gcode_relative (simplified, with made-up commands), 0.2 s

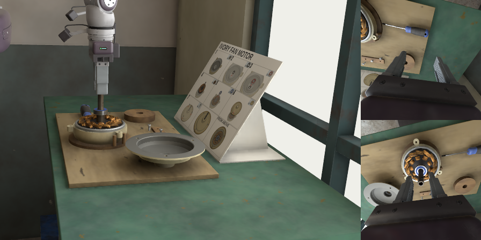R 367 3 973, 1 0 -100, 0 100 0, 40. L 396 252 1005, -1 0 -100, -1 100 0, 70. Base. Camera 199 -1208 1238, 29 92 -27, 96 -29 6

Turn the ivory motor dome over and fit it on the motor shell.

T1 G91 G1 X-0.1 Y-0.8 Z22.8
T2 G91 G1 X-0.4 Y-0.1 Z0.2
